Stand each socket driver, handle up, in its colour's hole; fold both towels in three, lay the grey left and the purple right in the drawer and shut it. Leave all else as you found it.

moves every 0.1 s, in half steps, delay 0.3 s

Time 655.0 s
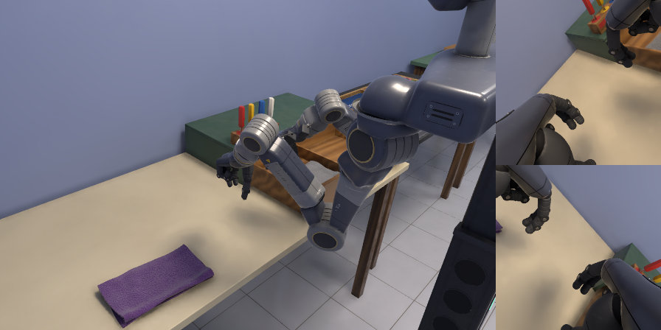C529 R527634492499600500412499548052t515514624i523580626m506580625r490540566l479539560e601630515 L497634464499600500546500411051t515486625i524420625m506420625r490460566l479461560e553642434

B501547500
B501554500
B501558500
B500561499
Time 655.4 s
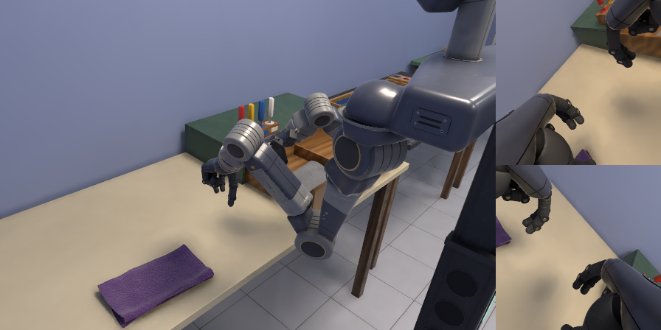C529 R515634481499600500412500548052t515514624i523580626m506580625r490540566l479539560e589630504 L485634452500600500546500411051t515486625i524420625m506420625r490460566l479461560e541642423

B501562499
B501562500
B501560500
B501556500
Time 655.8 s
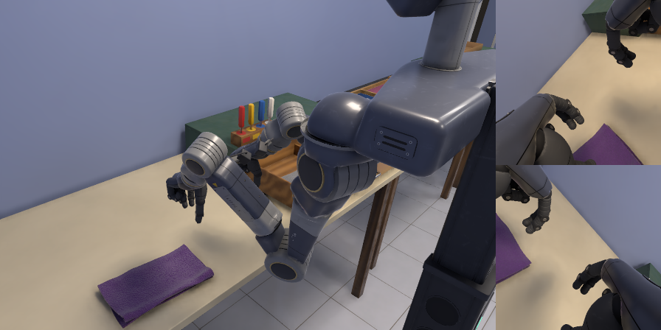C529 R493634459500600500412499548052t515514624i523580626m506580625r490540566l479539560e570630485 L463634431500600500546501411051t515486625i524420625m506420625r490460566l479461560e522642405

B501551500
B500544500
B500535500
B501525500
